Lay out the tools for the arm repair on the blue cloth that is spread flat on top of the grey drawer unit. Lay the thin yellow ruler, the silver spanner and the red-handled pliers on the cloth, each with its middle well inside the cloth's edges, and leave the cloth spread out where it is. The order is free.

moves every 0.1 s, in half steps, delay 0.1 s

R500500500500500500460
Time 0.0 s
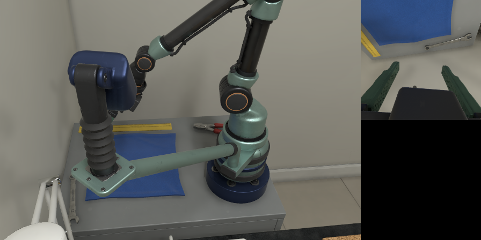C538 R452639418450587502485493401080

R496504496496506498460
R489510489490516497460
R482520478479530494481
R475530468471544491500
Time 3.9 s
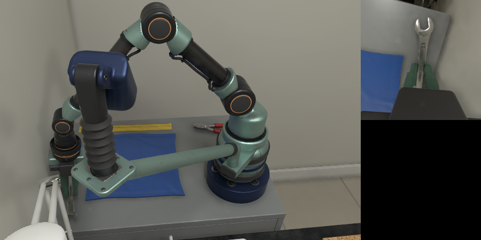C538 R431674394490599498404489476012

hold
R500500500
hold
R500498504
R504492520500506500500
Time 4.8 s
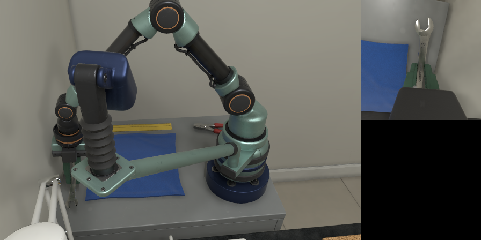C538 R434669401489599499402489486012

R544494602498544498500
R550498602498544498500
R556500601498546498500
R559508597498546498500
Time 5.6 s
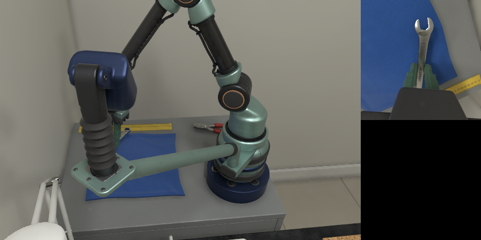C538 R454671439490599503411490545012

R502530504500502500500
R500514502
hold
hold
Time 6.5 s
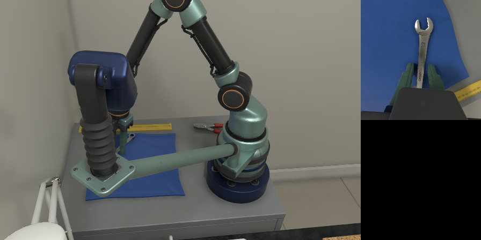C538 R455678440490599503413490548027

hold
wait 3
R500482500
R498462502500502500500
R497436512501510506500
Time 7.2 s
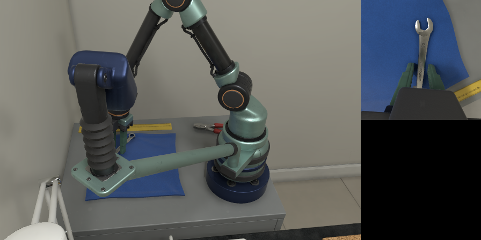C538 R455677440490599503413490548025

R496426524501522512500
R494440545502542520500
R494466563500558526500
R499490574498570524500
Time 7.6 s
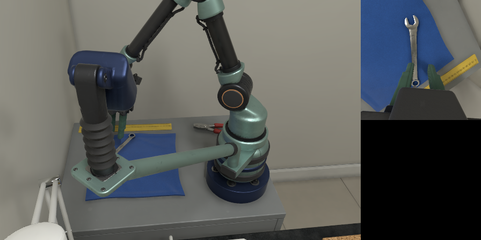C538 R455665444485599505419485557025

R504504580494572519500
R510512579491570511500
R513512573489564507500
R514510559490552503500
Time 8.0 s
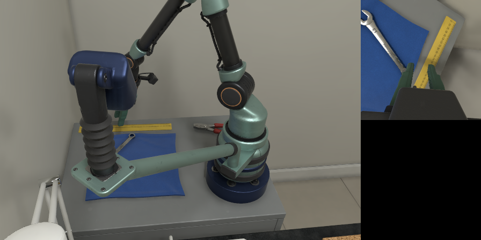C538 R455663461474596513465478591025

R512508541492536501500
R508504523496518500500
hold
R502500504
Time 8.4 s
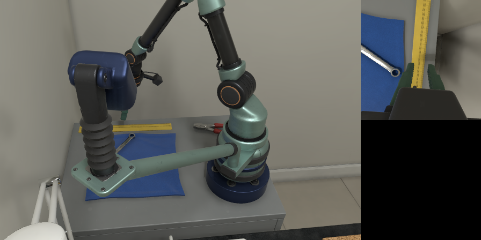C538 R457665469476596515492483598025

hold
hold
hold
R500508500493502491518
R500520500486502479500
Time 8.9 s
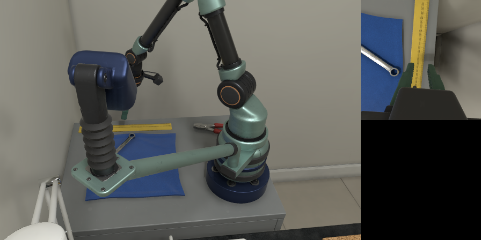C538 R457665470476596515492483598025

R498538502481502470500
R498554502481502468500
R500558502486502479500
R500550500
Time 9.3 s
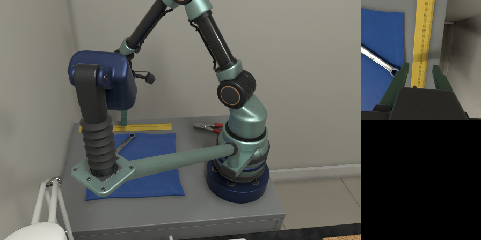C538 R457672470495600503491497600043

R500532500500500500500
R500516500
R498506500
R500502500
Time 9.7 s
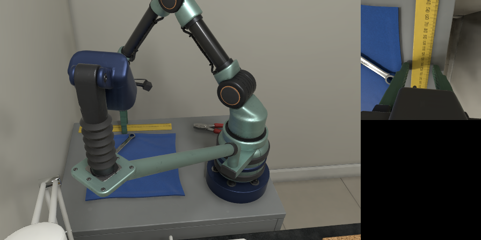C538 R457680470499600501492499600043

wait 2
R500500500500500500460
R500500500500500500460
R500502500500500500460
R500500500500500500490
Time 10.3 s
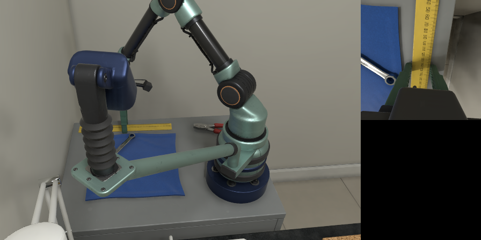C538 R457680470499600501491499600033

R500492500500500500490
R500474500500500500490
R500460500
R498456500
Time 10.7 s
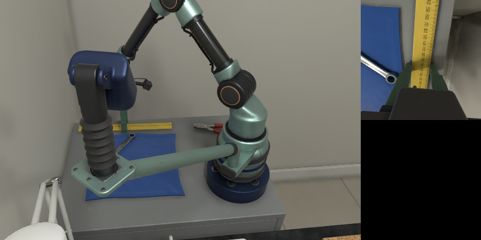C538 R457678470499600501491499600033

R500468500
R500484500
hold
hold
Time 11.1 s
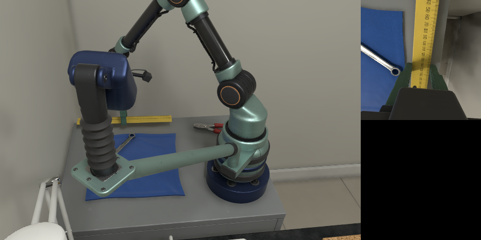C538 R457671470499600501491499600033

R499494486500492500500
R499488468500482500500
R501484448500468500500
R504486433500460500500
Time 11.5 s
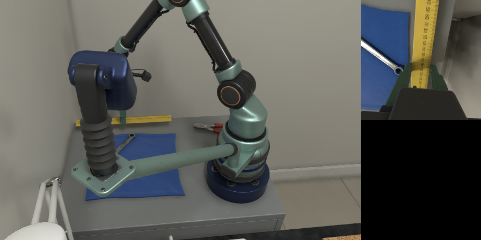C538 R457670467499600501486499599033

R507488423500454500500
R509492423500452498500
R513496422500450498500
R517498424500450500500
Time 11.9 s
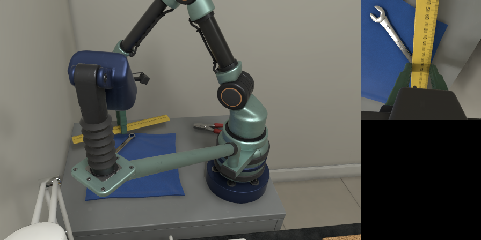C538 R458668452498600501455499590033

R519500428500450500500
R523504429500450498500
R526514431500450498500
R526524439500454500500
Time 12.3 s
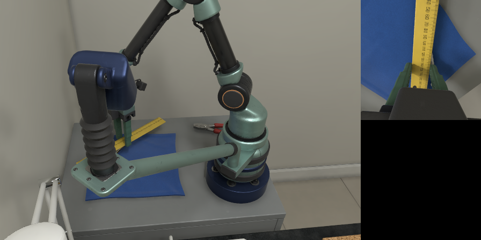C538 R462668437499600500426499568033

R516538460500470500500
R508548483
R502540496500498500500
R500526500
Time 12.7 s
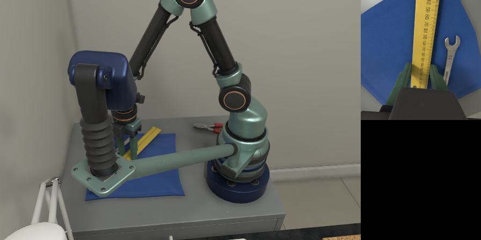C538 R465675428499600500413499550033

hold
hold
R500500500
hold
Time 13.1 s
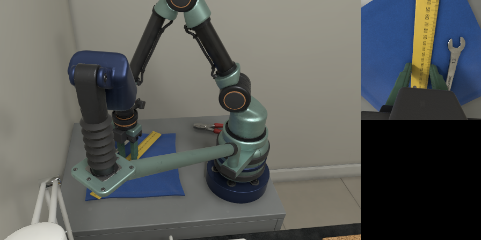C538 R465679428499600500413499549033

R500500500500500500520
hold
hold
hold
hold
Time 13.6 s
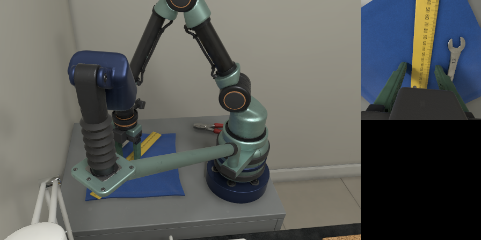C538 R465679428499600500413499549053

hold
R500482502
R503460506500502500500
R508440523500508504500
R518434544501516508500
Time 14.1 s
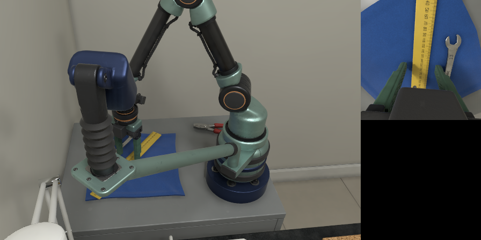C538 R466673429498600500414498550053

R533444567503526512500
R544462582505532514500
R555480589505536516500
R565492590507538513500
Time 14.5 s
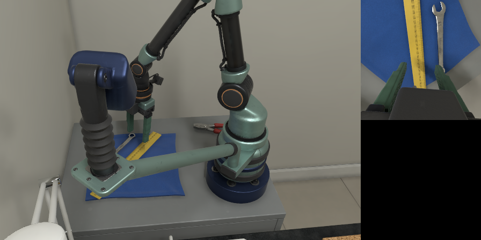C538 R473663443489599504425489566053

R574498585505538508500
R584502580500538500500
R591504574495540492500
R599506567491542489500
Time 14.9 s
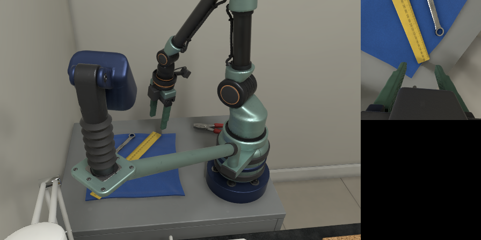C538 R488662459488599510446485583053

R606506558489542489500
R609506548489542489500
R612508536487542491500
R611508524485544491500
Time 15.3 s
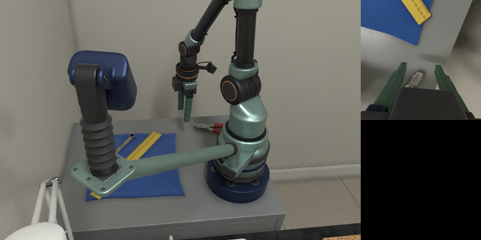C538 R509663469497600504473495596053

R608508512481544492500
R599506501479542492500
R576506493479534494500
R549504491484524496500
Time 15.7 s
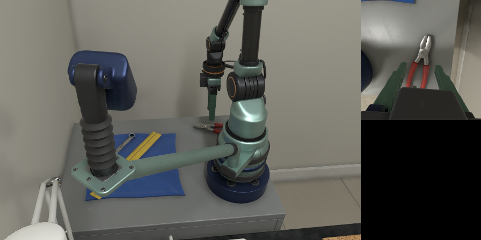C538 R531665471502600491502509600053

R522504494490514497500
R502502496
hold
hold
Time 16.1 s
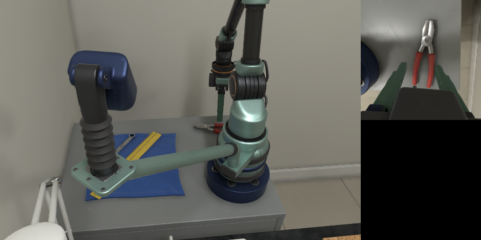C538 R536665470502599484511515598053

hold
hold
R498514502506500501509
R498530502510500501500
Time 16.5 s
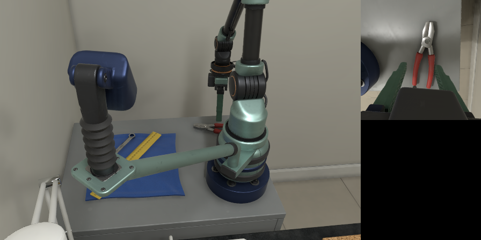C538 R536665470503599484511515598053

R498546500510500501500
R498554502508502501500
R500548500
R500536500
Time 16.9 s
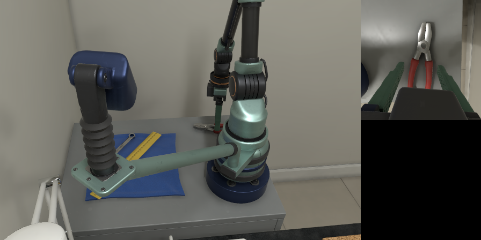C538 R535675471502600491512509599062

R500522500
R500512500
hold
hold
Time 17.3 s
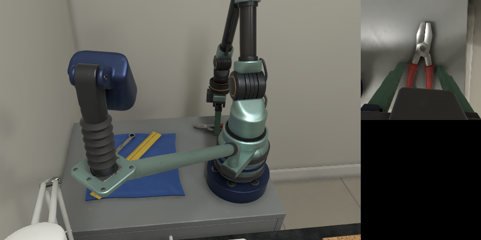C538 R535679471501600491512508599062

hold
R500500500500500500460
R500500500500500500460
R500500500500500500460
R500500500500500500460
R500500500500500500490
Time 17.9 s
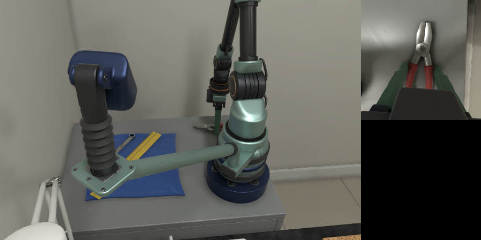C538 R535679471501600492512508599047

R500500500500500500490
R500490500500500500490
R498474500
R498460502
R498456504
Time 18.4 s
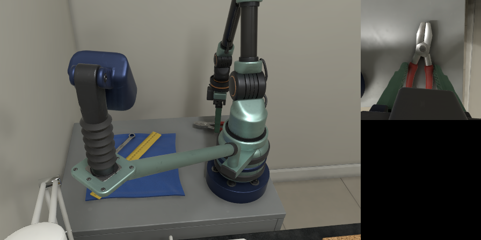C538 R535676471501600492512508599047

R500466504
hold
hold
R498498500
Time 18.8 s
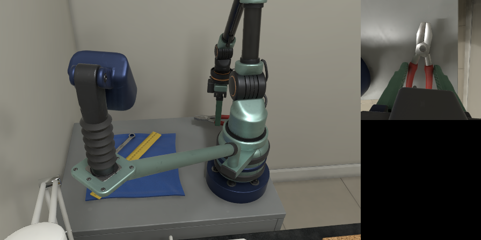C538 R535671472501600492512508599047

hold
hold
R482494496500490500500
R459490492500478500500
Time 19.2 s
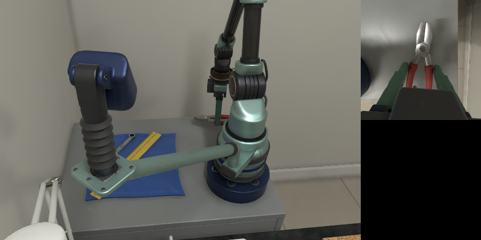C538 R535670472501600492511508599047

R432486482500466500500
R415486474500456500500
R408488463500450500500
R409490454500448500500
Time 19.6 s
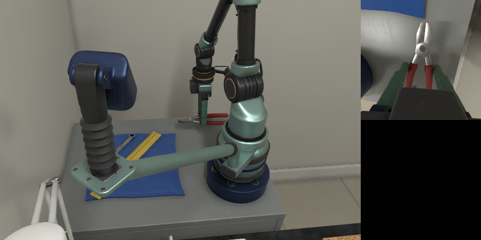C538 R519668467504600492485508599047

R416494444500450500500
R420496437500448500500
R427498431500448500500
R434498424500448500500
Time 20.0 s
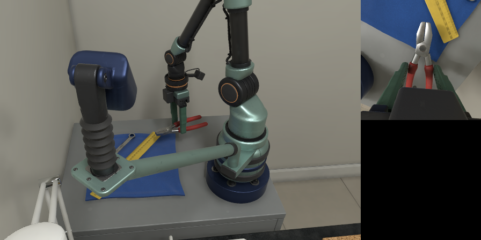C538 R501667454507600494450508586047

R442500417500450500500
R449504412500450500500
R459510407500450500500
R467518411500452500500
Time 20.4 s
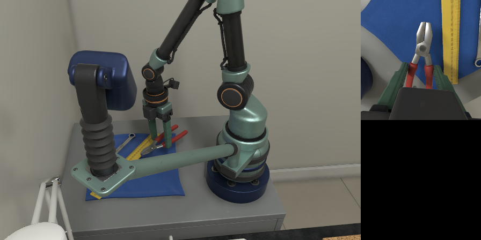C538 R490667438508600497426508567047

R482534437500466500500
R491548467500480500500
R497544490
R500528498
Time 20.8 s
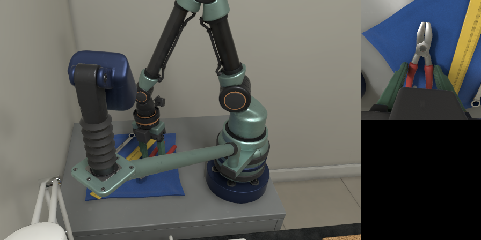C538 R485675423509600499411509545047

R500512500500500502500
hold
hold
hold
R500500500500500500514
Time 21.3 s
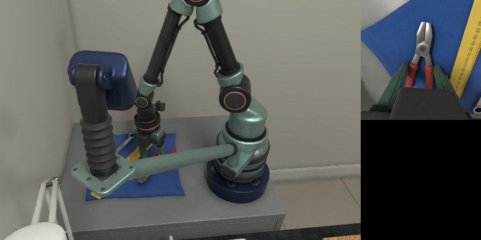C538 R485678423508600499411508545047

R500500500500500500512
hold
hold
R500492498
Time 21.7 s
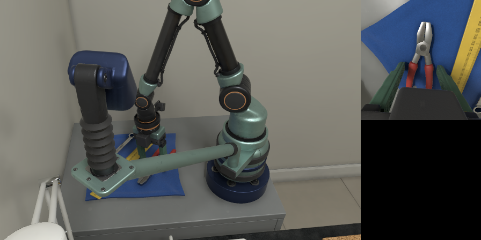C538 R485678423508600499411508545059

R500476500
R496456500500500502500
R488436501501500508500
R476420502502500516500
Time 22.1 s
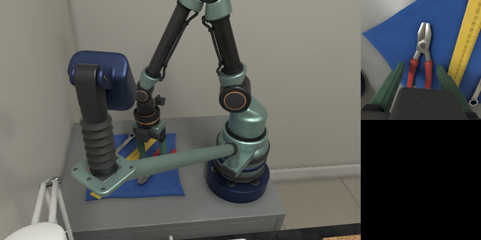C538 R484671423507600499411507545059

R468414505502500522500
R460418506504500526500
R458428506505500528500
R462444506504500526500
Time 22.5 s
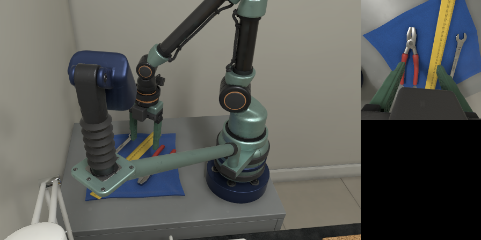C538 R478656424493600501411493545059

R472460505502500520500
R482476502501500512500
R492490501
hold
